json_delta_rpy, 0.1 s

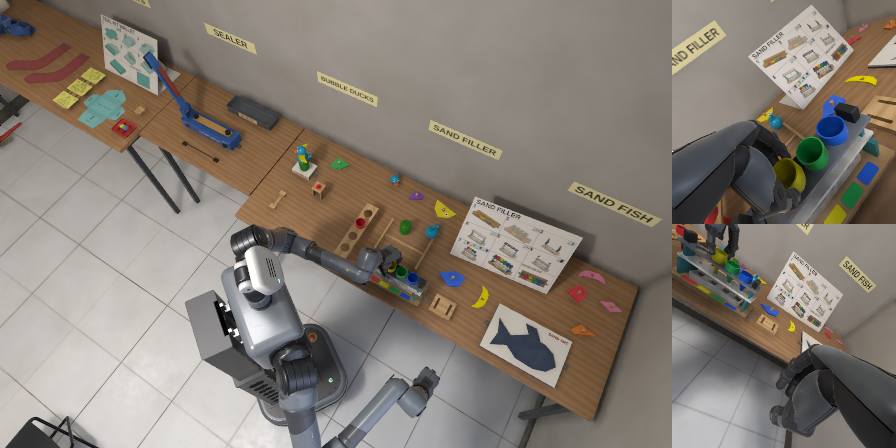R 434 -358 151, -1 0 -100, 92 39 -1, 22, tips 17 27 123, 25 66 125, 6 66 125, -13 40 67. L 545 81 148, 2 -5 -100, -95 -31 -1, 37, tips 16 -19 123, 26 -72 125, 6 -73 124, -14 -42 57. Base. Camera 140 -463 1798, 15 44 -89, 91 -41 -5

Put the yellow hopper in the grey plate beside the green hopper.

{"left": {"position": {"x": 0.1, "y": -0.1, "z": -2.8}, "grip": 0.23}}
